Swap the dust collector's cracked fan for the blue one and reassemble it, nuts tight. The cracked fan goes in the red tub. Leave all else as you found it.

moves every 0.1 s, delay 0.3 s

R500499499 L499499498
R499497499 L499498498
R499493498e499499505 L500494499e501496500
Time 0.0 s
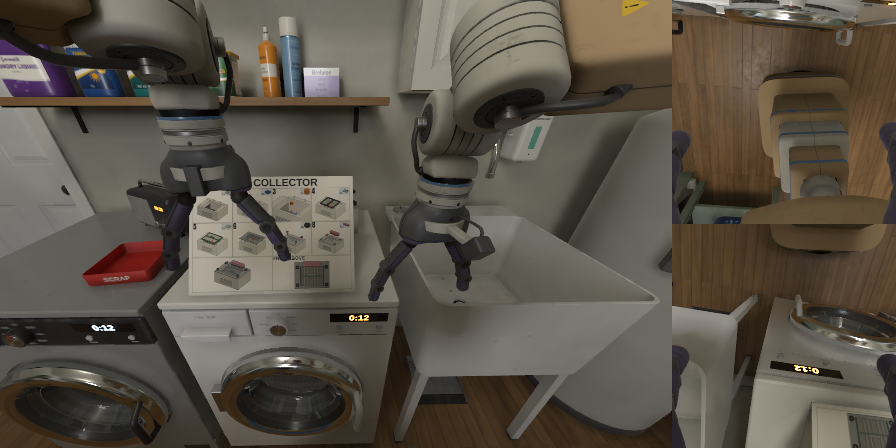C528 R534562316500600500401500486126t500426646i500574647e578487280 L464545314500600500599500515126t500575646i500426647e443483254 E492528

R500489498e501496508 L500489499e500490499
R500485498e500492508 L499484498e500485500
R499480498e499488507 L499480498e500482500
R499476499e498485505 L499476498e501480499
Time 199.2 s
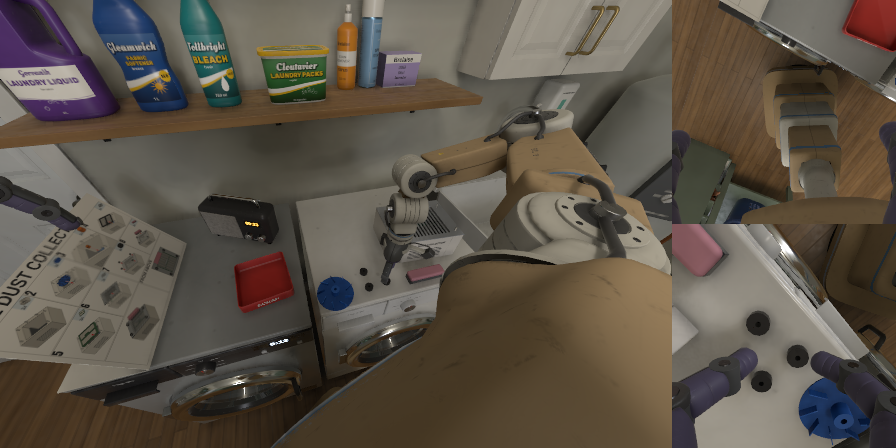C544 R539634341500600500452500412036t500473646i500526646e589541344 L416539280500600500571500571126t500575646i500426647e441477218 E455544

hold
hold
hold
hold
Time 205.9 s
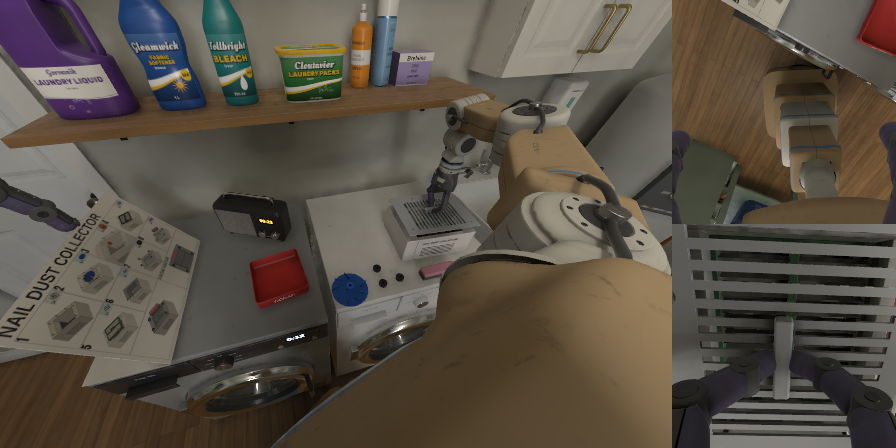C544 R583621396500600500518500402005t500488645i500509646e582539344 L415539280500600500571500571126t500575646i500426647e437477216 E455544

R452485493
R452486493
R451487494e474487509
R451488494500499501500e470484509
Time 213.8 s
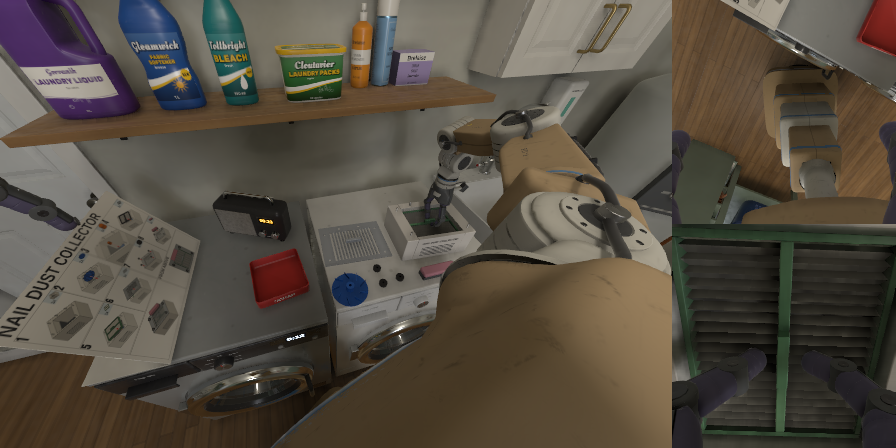C544 R584634395500600500518500402024t500480646i500520646e583541344 L415539280500600500571500571126t500575646i500426647e437477217 E455544

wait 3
Rt500505500i500495500
hold
Rt500505500
Rt500505500i500495500
Rt500505500i500495500
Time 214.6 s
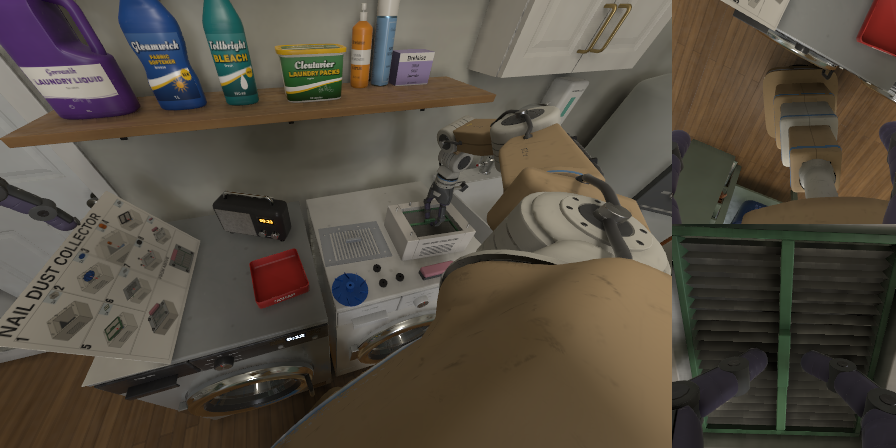C544 R584634395500600500518500402020t500482646i500518647e583541344 L415539280500600500571500571126t500575646i500426647e437477217 E455544

Rt500505500
Rt500505500i500495500
Rt500503500i500495500
Rt500504498i500494498
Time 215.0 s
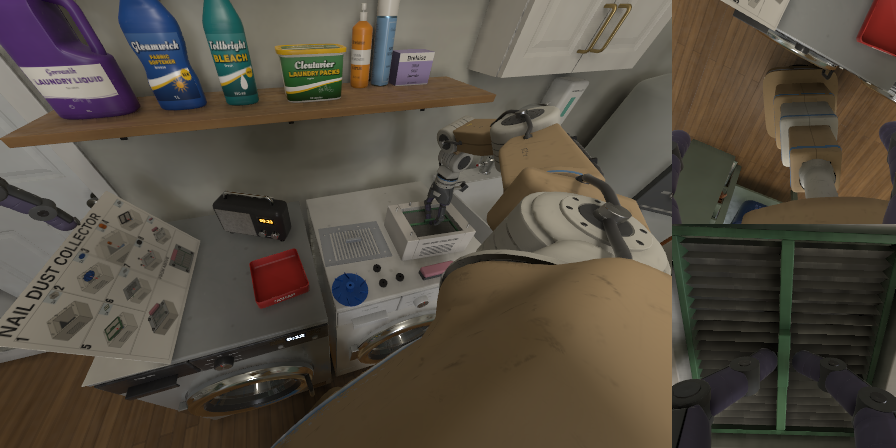C544 R584634395500600500518500402008t500488646i500513647e583541344 L415539280500600500571500571126t500575646i500426647e437477217 E455544

Rt500512494i500483491
Rt500519489i500473484
Rt500521488i500471482
Rt500521489i500471483
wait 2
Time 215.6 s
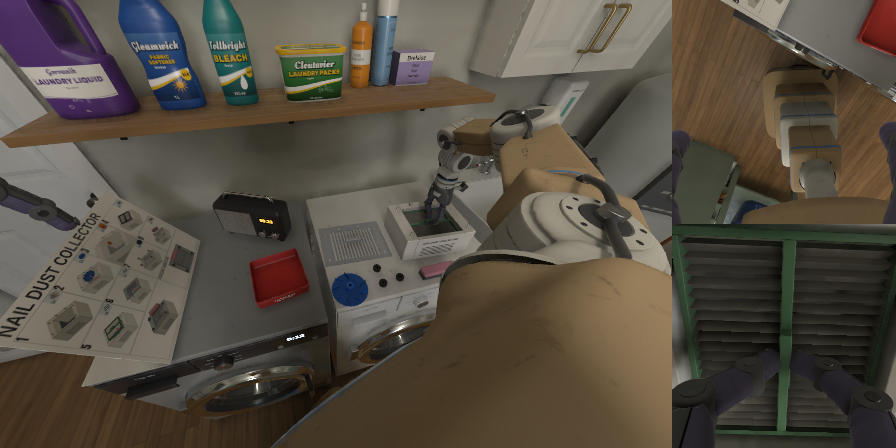C544 R584634395500600500518500402002t500491645i500510646e583541344 L415539280500600500571500571126t500575646i500426647e437477217 E455544

R500488497
R500479497
R500474497
R500473497
R500473498
R497474497500501500500
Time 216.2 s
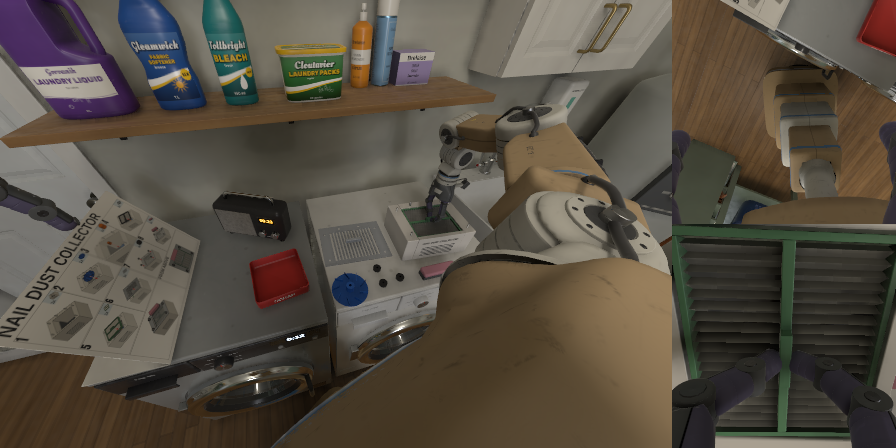C544 R584630394500600500518500402001t500491645i500510646e584539343 L415539280500600500571500571126t500575646i500426647e437477216 E455544

R483477495500509500500
R469480493499517499500
R458485491499521500500
R453491490500523500500
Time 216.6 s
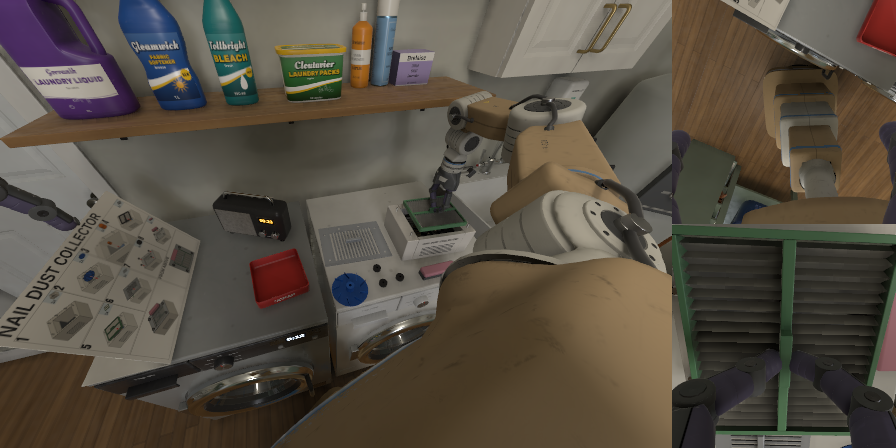C544 R584619395500600501517501401001t500491645i500510646e586536342 L415539280500600500571500571126t500575646i500426647e437477217 E455544

R450496489500523500500
R449499490499523501500e479492510
R450501490499523501500
R450502490500523501500
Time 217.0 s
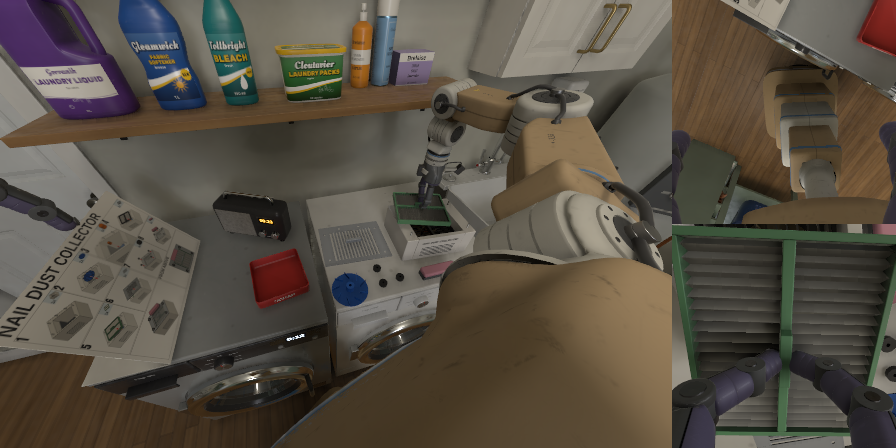C544 R567613392501600501488501401001t500491645i500510646e584533343 L415539280500600500571500571126t500575646i500426647e437477217 E455544

R450505490500523501500
R450506490499523501500
R451508490499522501500e463499510
R452510490500522501500e462500508
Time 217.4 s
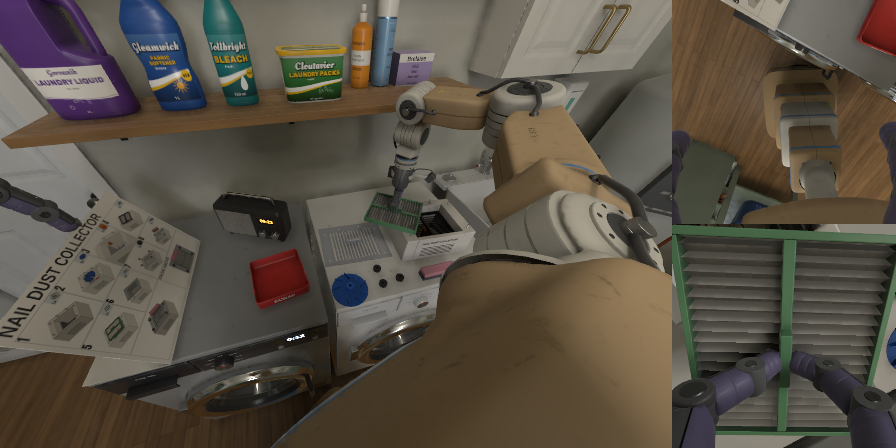C544 R546615389501600501456501410001t500491645i500510646e576531347 L416539280500600500571500571126t500575646i500426647e437477217 E455544

R454513491501522501500e462504506
R454516490500522501500
R456518491500521501500
R456522491500521501500
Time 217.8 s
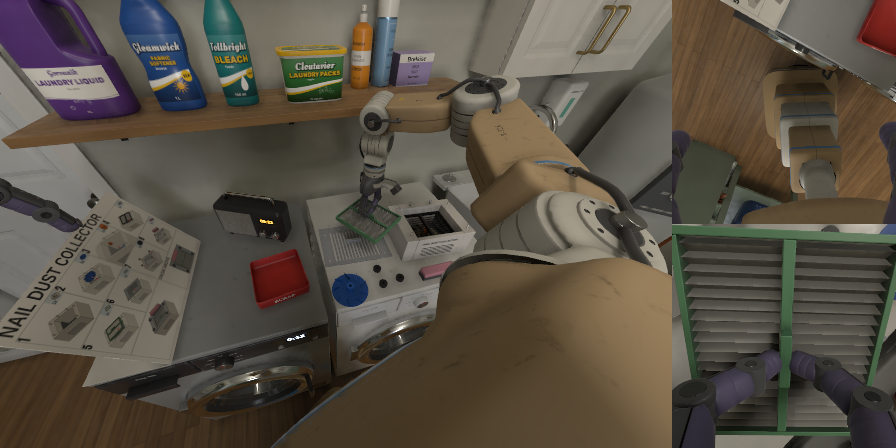C544 R525619385501600500429500430001t500491645i500510646e561531351 L416540280500600500571500571126t500575646i500426647e437477216 E455544

R459526492500520500500
R464530493501518500500
R472535494501515501500
R480538495501513501500
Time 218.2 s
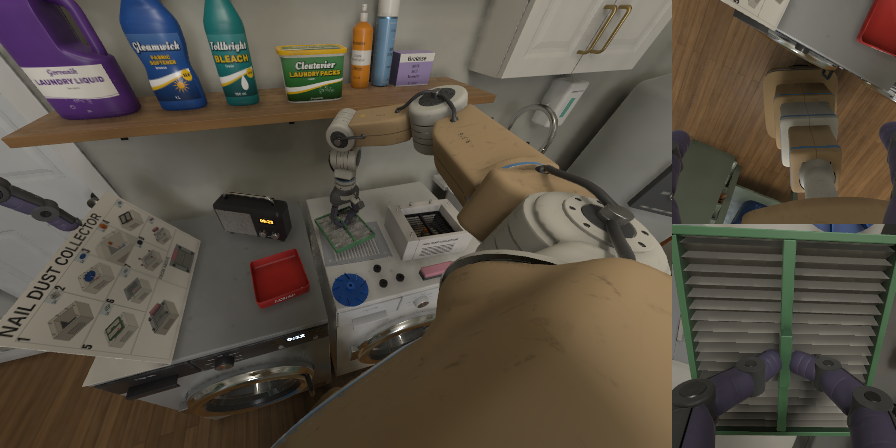C544 R505628382500600499410500456001t500491645i500510646e544536352 L416539280500600500571500571126t500575646i500426647e437477217 E455544

R490532497
R498521498501502500500
R501513499
R501509498
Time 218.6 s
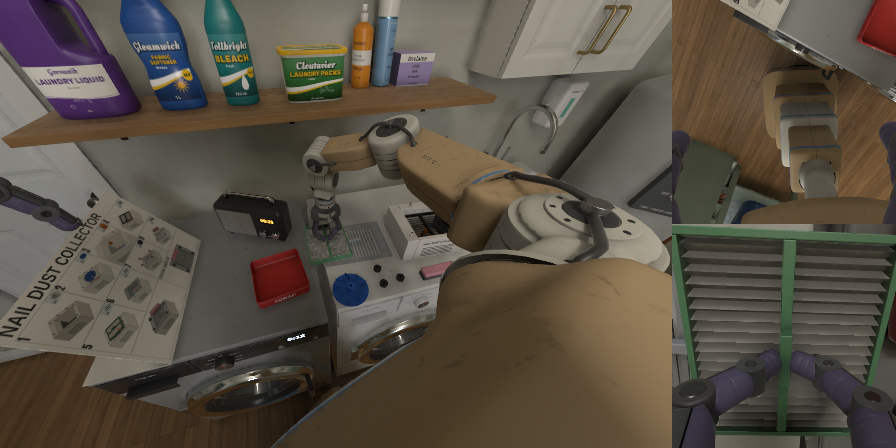C544 R492644380501600499402500479001t500491645i500510646e529548349 L416539280500600500571500571126t500575646i500426647e438476216 E455544

R501504498
hold
hold
hold
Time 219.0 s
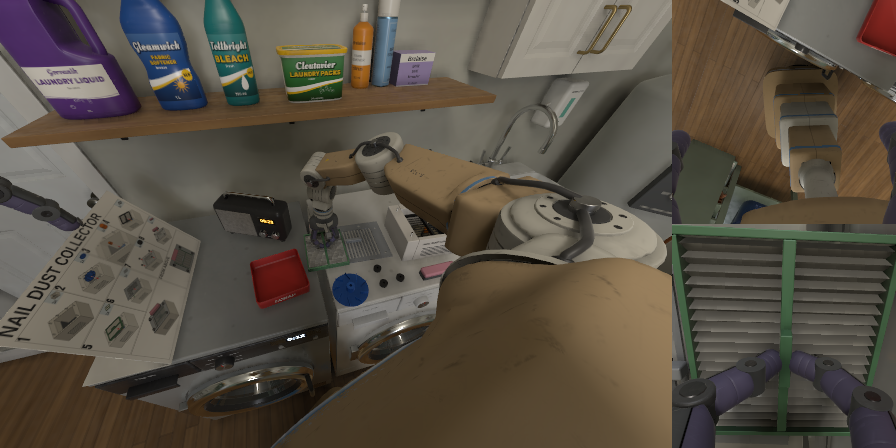C544 R491652380501600499402501480001t500491645i500510646e525554347 L416539280500600500571500571126t500575646i500426647e438477216 E455544

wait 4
R502498497t500510496i500484493
Rt500501500i500499500
R501498498t500498500i500502500
Rt500496500i500504500
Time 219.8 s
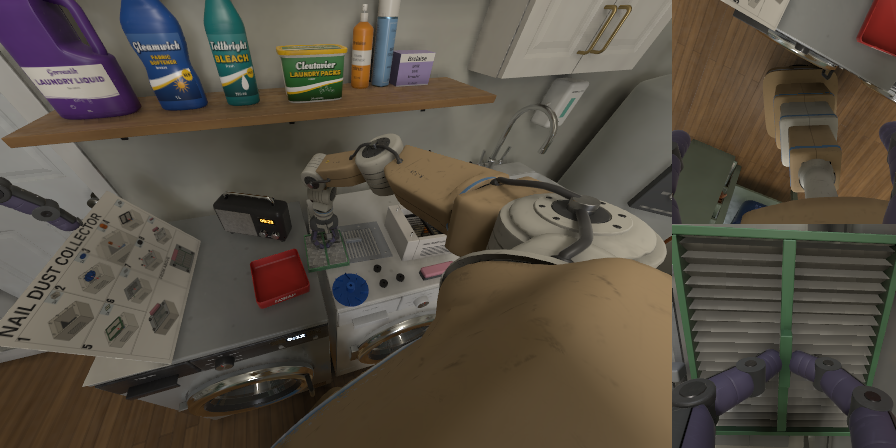C544 R492652380501600500402501480001t500491645i500510646e525554347 L416539280500600500571500571126t500575646i500426647e438477217 E455544

Rt500490499i500509499
Rt500489500i500510500
Rt500493500i500506500
hold
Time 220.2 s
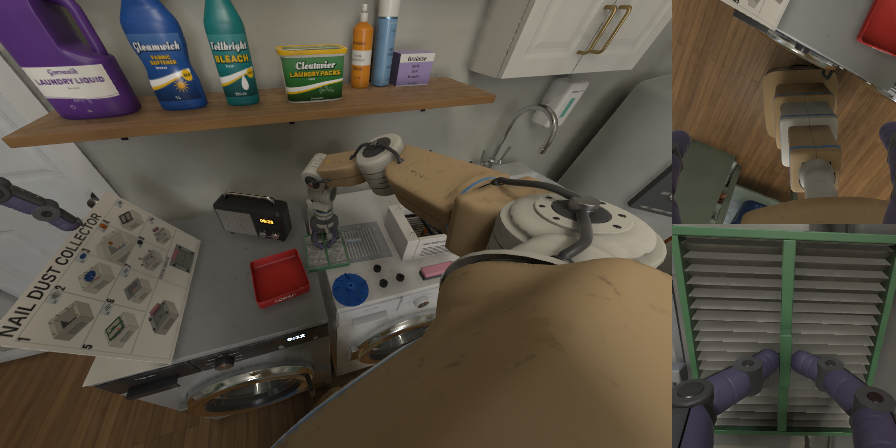C544 R492652380501600500402500480007t500489646i500512647e525554347 L416539280500600500571500571126t500575646i500426647e438477217 E455544

hold
hold
R501491497
R501480497
R509472499
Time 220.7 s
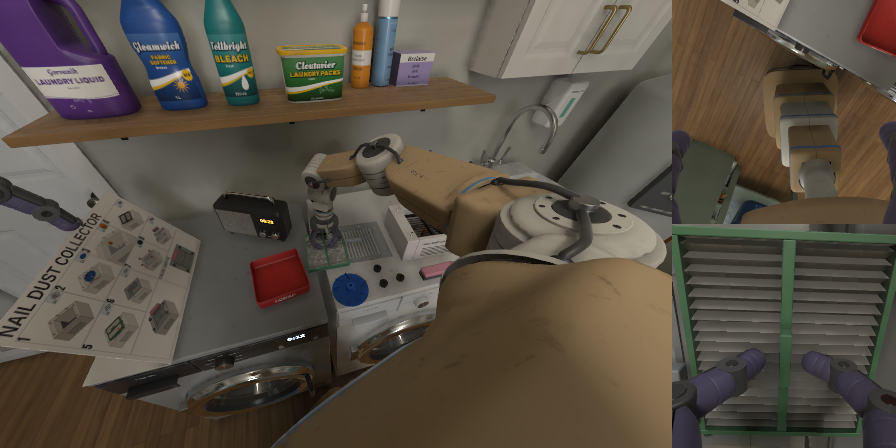C544 R492652380501600500402501480024t500479646i500520646e525554347 L416539280500600500571500571126t500575646i500426647e438477217 E455544

R524470502
R538471503
R546472504
R550474505
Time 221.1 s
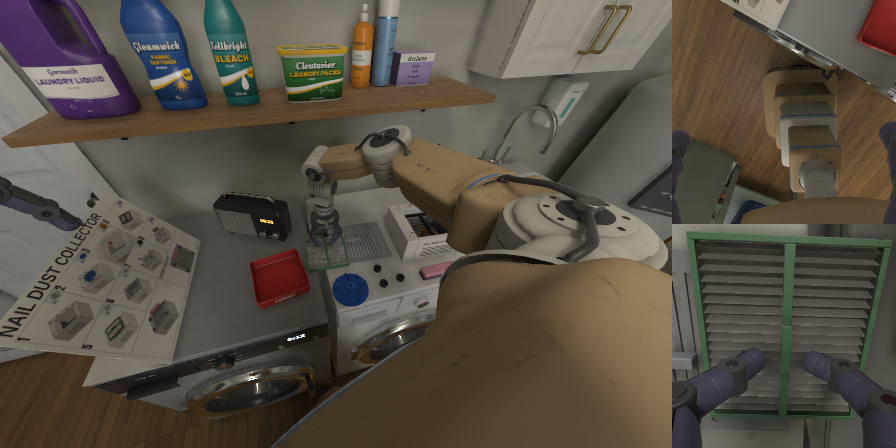C544 R493646380501600500402501480024t500479646i500520646e530550349 L416539280500600500571500571126t500575646i500426647e438477217 E455544

R550477506499501500500
R550478506
R550480505
R552481506500500500500
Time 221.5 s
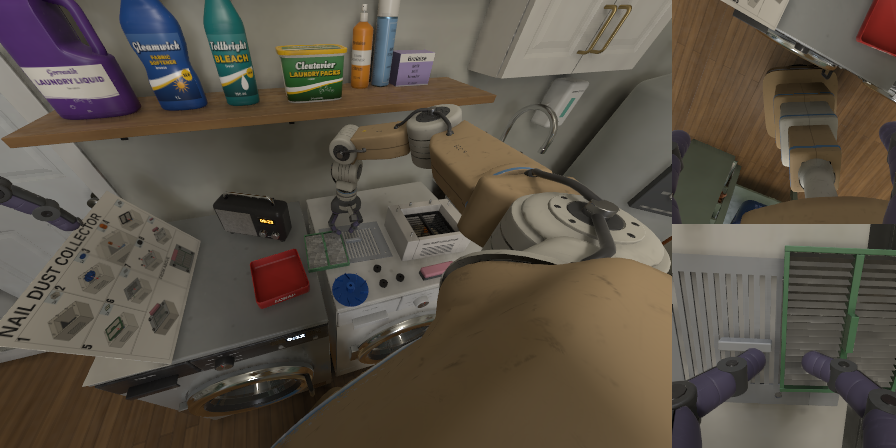C544 R511634383500600500402500480024t500479646i500520646e550542353 L416539280500600500571500571126t500575646i500426647e437477217 E455544

R551483506
R551485506
R552487506
R553488506
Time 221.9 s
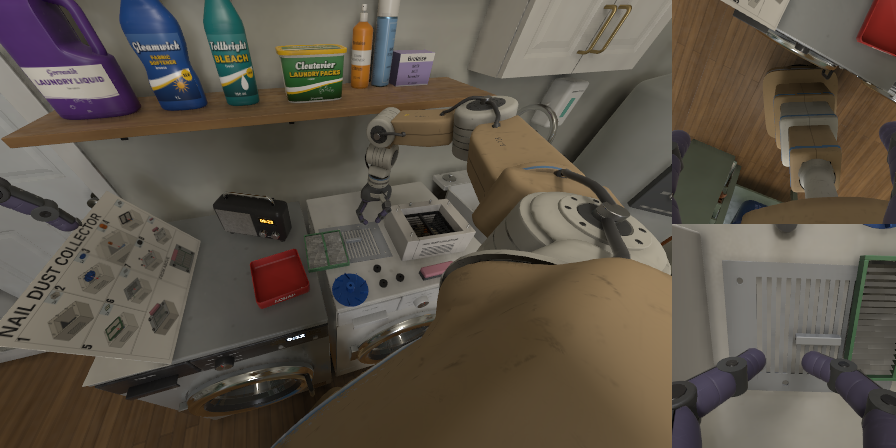C544 R534626386499600500402499481024t500479646i500520646e569538350 L416539280500600500571500571126t500575646i500426647e437477217 E455544

R553491506
R554494506
R554498506501501499500
R548503506
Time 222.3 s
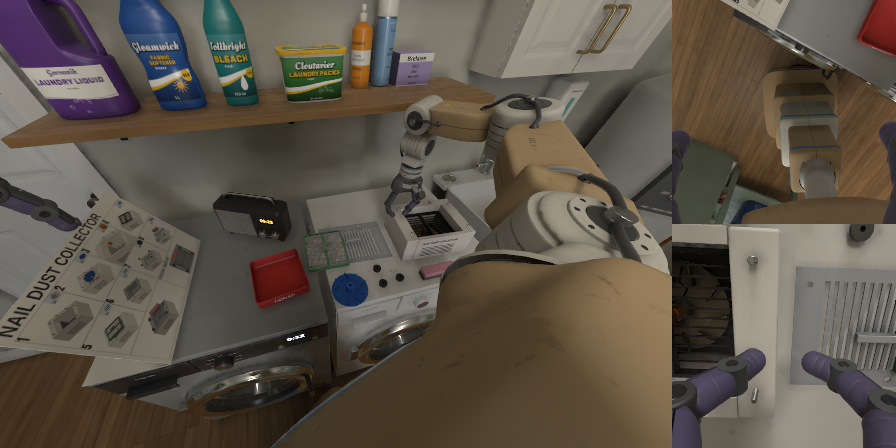C544 R556621390499600500402499481024t500479646i500520646e581537345 L416539280500600500571500571126t500575646i500426647e437477217 E455544

R539507505
R524506502
R510503500
hold
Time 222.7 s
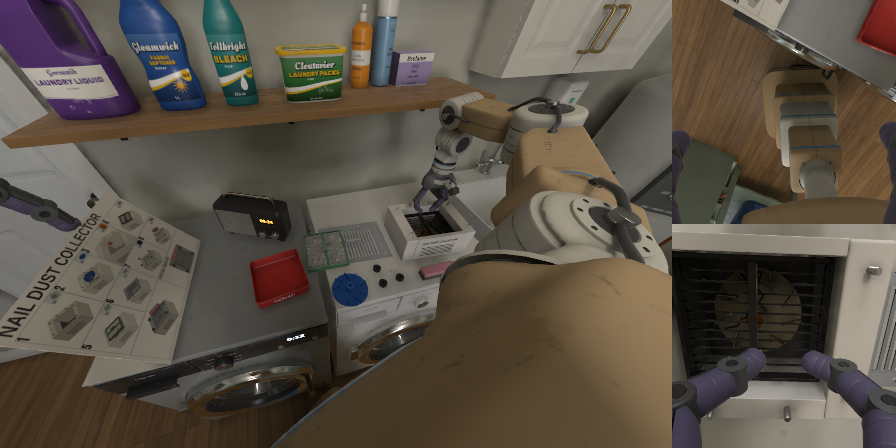C544 R579621393499600500402499482024t500479646i500520646e586538342 L416539280500600500571500571126t500575646i500426647e437477217 E455544

hold
hold
R500498498500500500500
R500499498
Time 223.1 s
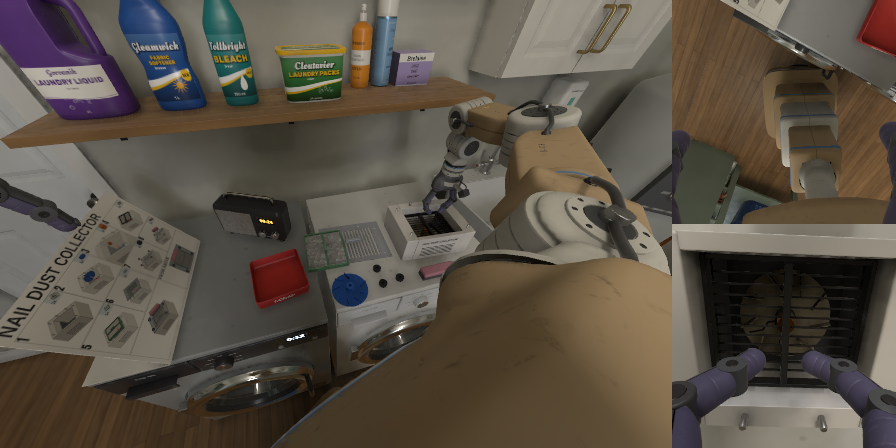C544 R585623394499600500402499482024t500479646i500520646e585539343 L415539280500600500571500571126t500575646i500426647e437477217 E455544

R498504499
R497510499
R498516498
R499521498
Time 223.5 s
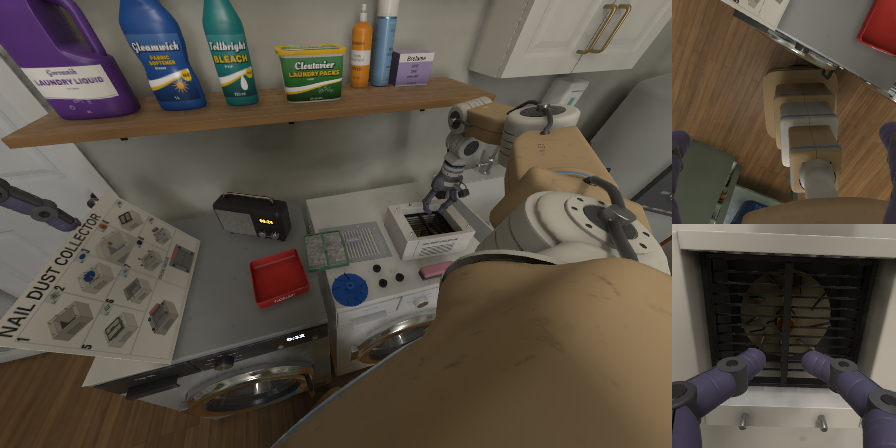C544 R585623394500600500402500482024t500479646i500520646e585539343 L415539280500600500571500571126t500575646i500426647e437477217 E455544

R500522497500500500500e492508504
R500522497e491508504
R499520498e491509504
R500517498
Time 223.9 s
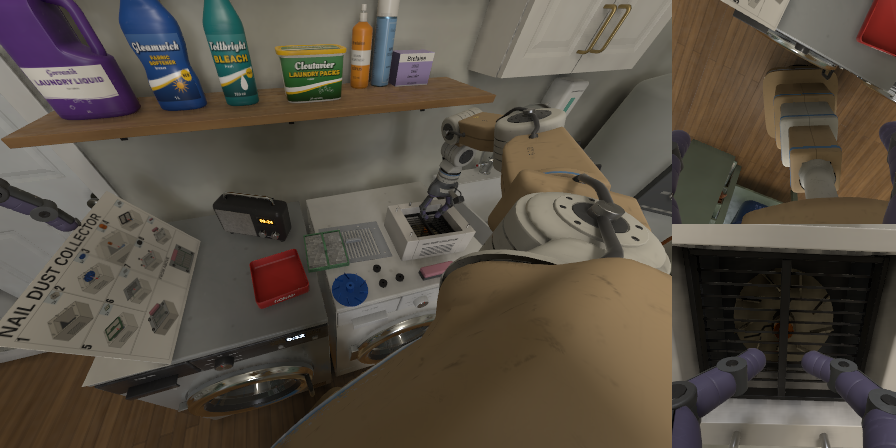C544 R584631395500600500402500482024t500479646i500520646e583542344 L415539280500600500571500571126t500575646i500426647e437477217 E455544

R500509497
hold
hold
R500498498
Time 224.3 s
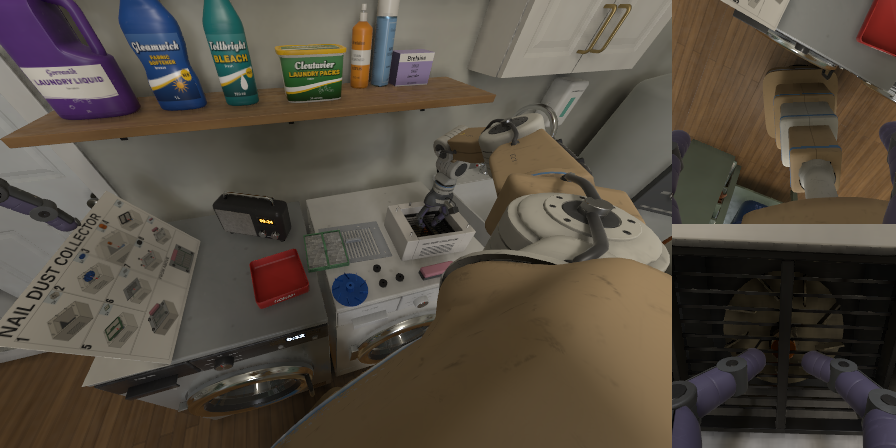C544 R584640395500600499402500482024t500479646i500520646e580545345 L415539280500600500571500571126t500575646i500426647e437477217 E455544

hold
hold
Rt500504500i500496500
hold
Rt500504500i500496500
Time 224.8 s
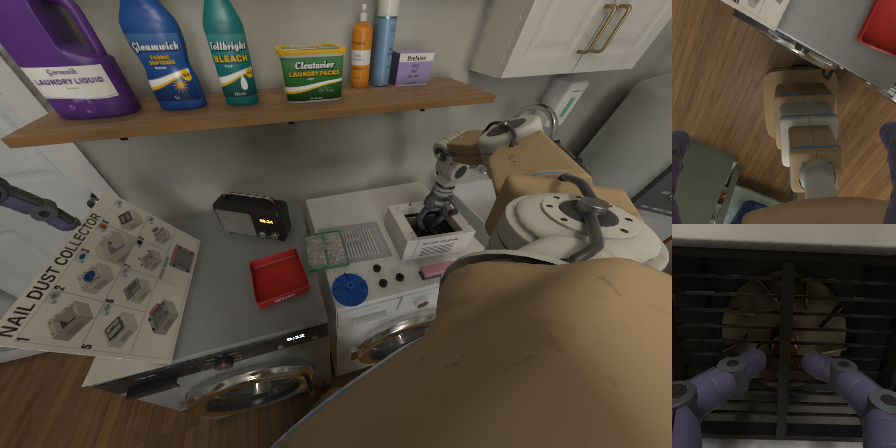C544 R584641395500600500402500482024t500480646i500520646e580545345 L416539280500600500571500571126t500575646i500426647e437477217 E455544

Rt500504500i500496500
Rt500504500i500496500
Rt500504500i500496500
Rt500504500i500496500
Rt500504500i500496500
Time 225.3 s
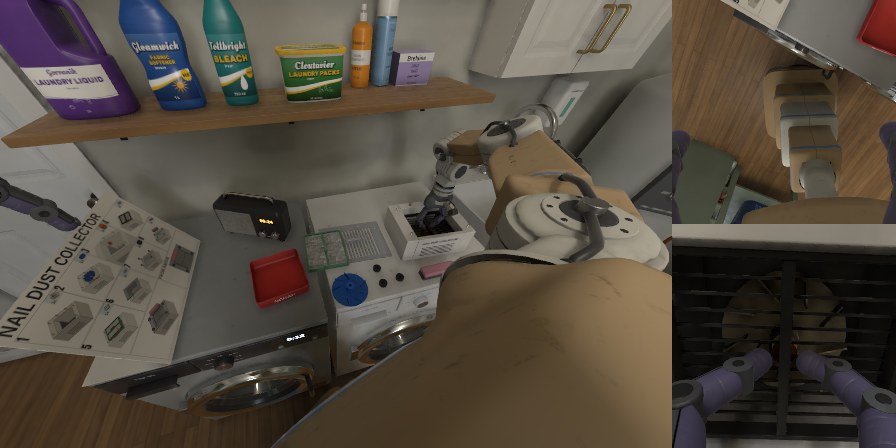C544 R584641395500600500402500482015t500484646i500516646e580545345 L416539280500600500571500571126t500575646i500426647e437477217 E455544

Rt500504500i500496500
Rt500499500i500498500
Rt500505498i500492497
Rt500511495i500483492
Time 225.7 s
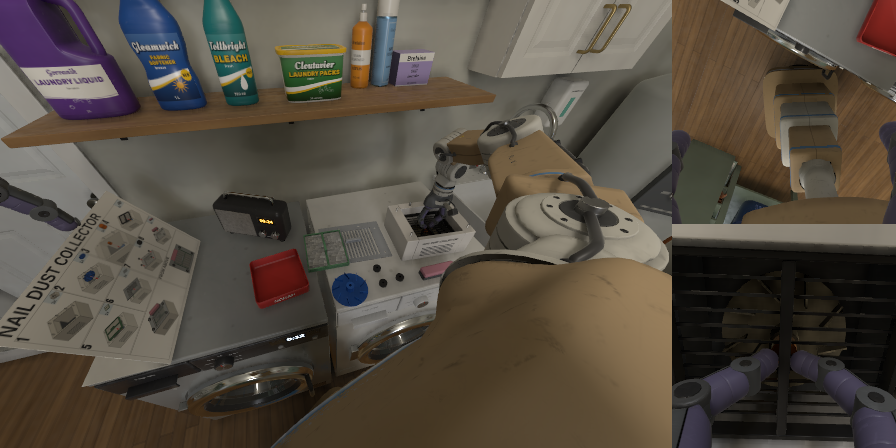C544 R584641395500600500402500482006t500489646i500511647e580545345 L415539280500600500571500571126t500575646i500426647e437477217 E455544

Rt500516492i500477488
hold
Rt500515492
Rt500515493
hold
hold
hold
R499498498
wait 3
R499488497
R499478497
R499472497
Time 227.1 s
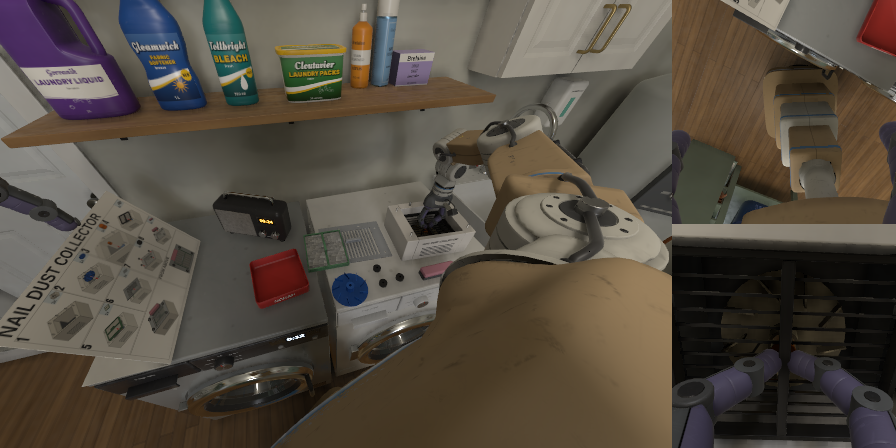C544 R584641395500600500402500482002t500491645i500509646e580545345 L415539280500600500571500571126t500575646i500426647e437477217 E455544

R499470497
R498471497
R498471497
R499473497500500499500
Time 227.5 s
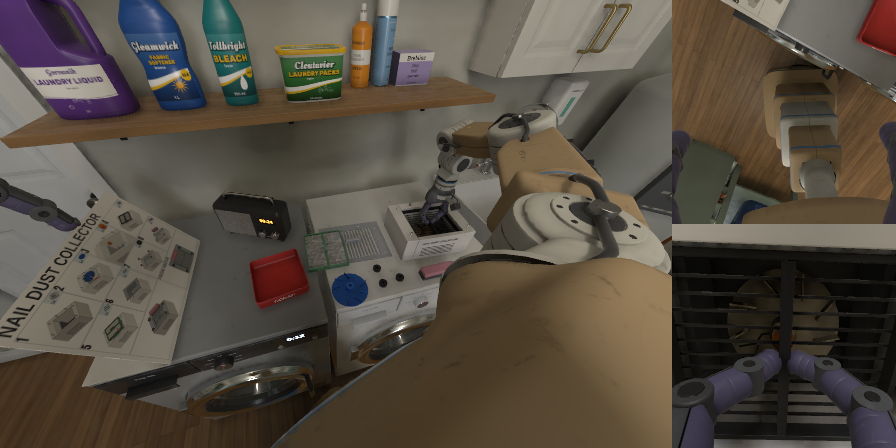C544 R584634394500600500402500482002t500491645i500509646e583542344 L415539280500600500571500571126t500575646i500426647e437477216 E455544

R500478497
R500487497
R500495497
hold
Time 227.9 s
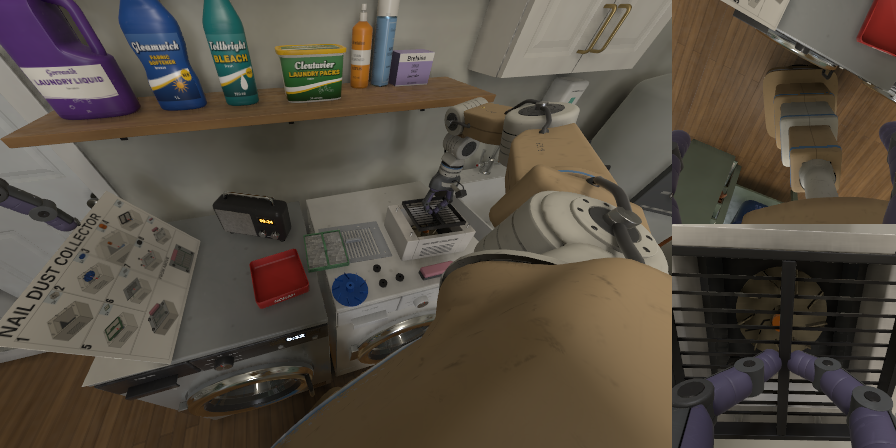C544 R583622395500600500402500482002t500491645i500509646e585538343 L415539280500600500571500571126t500575646i500426647e437477217 E455544

hold
hold
B501501500
B504508503
B511521507
